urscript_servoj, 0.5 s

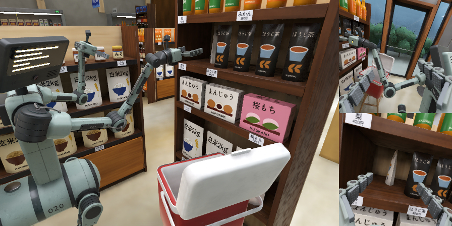R joints 65 -19 14 90 -9 -54 163, 811 -178 1238, 99 1 13, 1 -100 0, 116. L joints 61 33 -1 117 -62 79 19, 402 82 1230, 2 -100 -7, -91 -5 42, 116. Torso joints 287. Camera 98 -938 1332, 55 74 -40, 80 -60 -1
servoj([1.1422, -0.3261, 0.2485, 1.5669, -0.1541, -0.9459, 2.8449]) # right
rq_move(0) # right
servoj([1.0609, 0.5721, -0.0104, 2.0490, -1.0858, 1.3779, 0.3395]) # left
rq_move(0) # left
set_torso([0.287])

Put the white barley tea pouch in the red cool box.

servoj([1.2349, -0.2820, 0.2895, 1.3141, -0.1066, -0.8195, 2.8382]) # right
rq_move(113) # right
